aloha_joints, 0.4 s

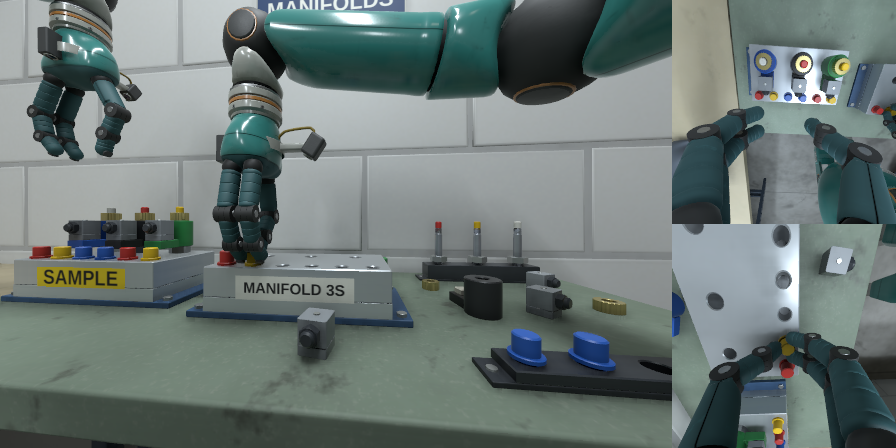R joints 127 20 -68 81 98 -98 -91, 434 131 77, -1 1 -100, -100 0 1, 2, tips 0 -9 145, 12 10 146, -12 10 146. L joints 135 97 -78 93 -69 112 -60, 462 397 216, 0 -1 -100, 0 -100 1, 44, tips 0 32 146, 12 -30 147, -12 -30 147. Torso joints 370. Base. Head 6 0. Camera 182 9 106, 99 10 0, 10 -99 0
[2.350, 1.686, -1.367, 1.627, -1.207, 1.951, -1.044, 0.35, 0.000, 0.032, 0.146, 0.012, -0.030, 0.147, -0.012, -0.030, 0.147, 2.211, 0.355, -1.194, 1.411, 1.705, -1.703, -1.587, 0.02, 0.000, -0.009, 0.145, 0.012, 0.010, 0.146, -0.012, 0.010, 0.146, 0.370, 0.000, 0.000, 0.000, 0.103, 0.001]

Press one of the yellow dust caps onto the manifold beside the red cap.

[2.352, 1.681, -1.365, 1.615, -1.209, 1.955, -1.050, 0.36, 0.000, 0.032, 0.146, 0.012, -0.030, 0.147, -0.012, -0.030, 0.147, 2.184, 0.350, -1.211, 1.413, 1.678, -1.683, -1.592, 0.00, 0.000, 0.015, 0.131, 0.012, -0.009, 0.136, -0.012, -0.011, 0.136, 0.370, 0.000, 0.000, 0.000, 0.103, 0.000]
